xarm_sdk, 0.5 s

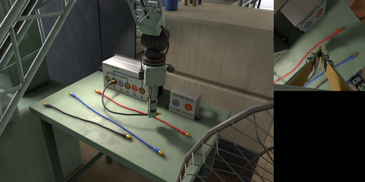R 799 48 67, 1 0 -100, -78 -63 -1, 14. Base. Camera 55 -376 675, 71 48 -51, 57 -82 1
arm.set_servo_cartesian([798.7, 47.8, 66.9, -179.4, -0.3, -51.0])
arm.set_gripper_position(67)
base.move(0.0, 0.0, 0.0)

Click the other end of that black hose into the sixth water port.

arm.set_servo_cartesian([828.0, 120.1, 122.3, -180.3, 0.1, -19.3])
arm.set_gripper_position(2)
base.move(0.2, 0.0, 0.0)
